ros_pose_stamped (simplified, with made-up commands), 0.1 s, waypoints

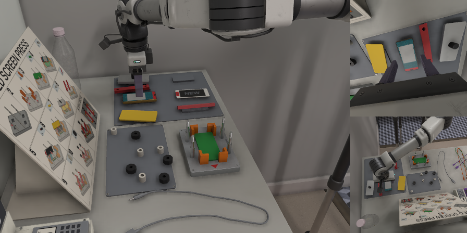R 807 -111 800, 0 0 -100, 25 -97 0, 61. Base. Camera 619 706 1268, 8 -82 -57, -100 -10 0
pose: {position: {x: 0.8071, y: -0.1107, z: 0.7999}, orientation: {x: 0.992, y: 0.126, z: -0.001, w: 0.001}}
gripper: {position: 0.0614}
base: {forward: 0.0000, left: 0.0000, turn_left: 0.000}

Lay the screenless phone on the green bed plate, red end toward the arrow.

pose: {position: {x: 0.8068, y: -0.1106, z: 0.7988}, orientation: {x: 0.992, y: 0.124, z: 0.000, w: 0.002}}
